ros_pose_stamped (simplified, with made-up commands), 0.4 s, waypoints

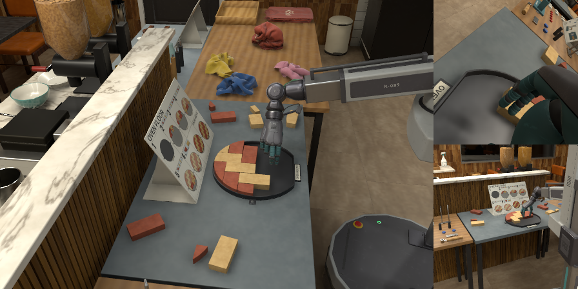R 568 213 873, 1 1 -100, -19 98 0, 48, tips 15 17 122, 23 80 123, 6 79 123, -9 31 78, -18 32 70. Base. Camera 346 1320 1745, 30 -75 -59, -93 -36 -2
pose: {position: {x: 0.5680, y: 0.2132, z: 0.8732}, orientation: {x: -0.094, y: 0.996, z: 0.002, w: 0.003}}
gripper: {position: 0.0476}
thumb: {thumb_x: 0.0150, thumb_y: 0.0170, thumb_z: 0.1218}
index: {index_x: 0.0233, index_y: 0.0803, index_z: 0.1232}
middle: {middle_x: 0.0059, middle_y: 0.0790, middle_z: 0.1228}
ring: {ring_x: -0.0086, ring_y: 0.0314, ring_z: 0.0778}
little: {little_x: -0.0181, little_y: 0.0318, little_z: 0.0698}
base: {forward: 0.0000, left: 0.0000, turn_left: 0.000}

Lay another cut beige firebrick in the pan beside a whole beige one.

pose: {position: {x: 0.5661, y: 0.2128, z: 0.8742}, orientation: {x: -0.095, y: 0.996, z: 0.001, w: 0.002}}
gripper: {position: 0.0521}
thumb: {thumb_x: 0.0154, thumb_y: 0.0139, thumb_z: 0.1223}
index: {index_x: 0.0231, index_y: 0.0799, index_z: 0.1232}
middle: {middle_x: 0.0059, middle_y: 0.0816, middle_z: 0.1232}
ring: {ring_x: -0.0087, ring_y: 0.0314, ring_z: 0.0782}
little: {little_x: -0.0179, little_y: 0.0320, little_z: 0.0703}
base: {forward: 0.0086, left: 0.0006, turn_left: 0.000}
